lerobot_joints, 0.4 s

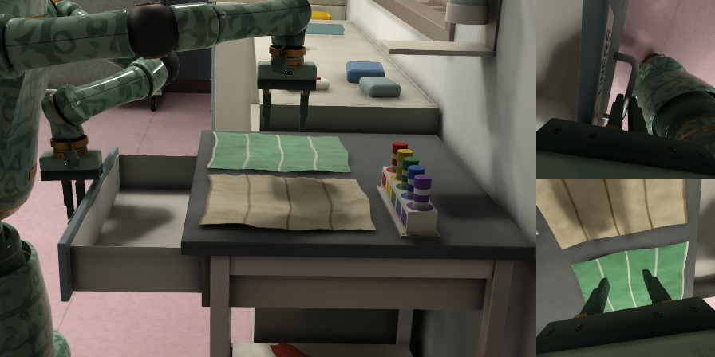R joints 117 8 -97 49 -115 111 95, 680 -88 871, 0 1 -100, -100 -1 0, 58. L joints 93 -16 -106 108 -142 102 6, 275 -118 691, 4 -1 -100, -100 -1 -4, 9. Torso joints 152. Base. Camera 593 -1578 1258, 4 95 -32, 100 -3 3
{"right_j1.pos": 117.0, "right_j2.pos": 7.8, "right_j3.pos": -97.3, "right_j4.pos": 49.1, "right_j5.pos": -115.2, "right_j6.pos": 110.7, "right_j7.pos": 94.6, "right_grip.pos": 53, "left_j1.pos": 92.9, "left_j2.pos": -15.8, "left_j3.pos": -106.3, "left_j4.pos": 107.6, "left_j5.pos": -142.1, "left_j6.pos": 102.1, "left_j7.pos": 5.8, "left_grip.pos": 9, "t1.pos": 151.6, "forward.pos": 0.0, "left.pos": 0.0, "turn_left.pos": 0.0}

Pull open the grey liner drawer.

{"right_j1.pos": 117.0, "right_j2.pos": 7.8, "right_j3.pos": -97.3, "right_j4.pos": 49.0, "right_j5.pos": -115.2, "right_j6.pos": 110.7, "right_j7.pos": 94.5, "right_grip.pos": 53, "left_j1.pos": 92.9, "left_j2.pos": -15.7, "left_j3.pos": -106.3, "left_j4.pos": 107.4, "left_j5.pos": -142.0, "left_j6.pos": 101.9, "left_j7.pos": 5.6, "left_grip.pos": 26, "t1.pos": 151.8, "forward.pos": 0.0, "left.pos": 0.1, "turn_left.pos": 0.0}
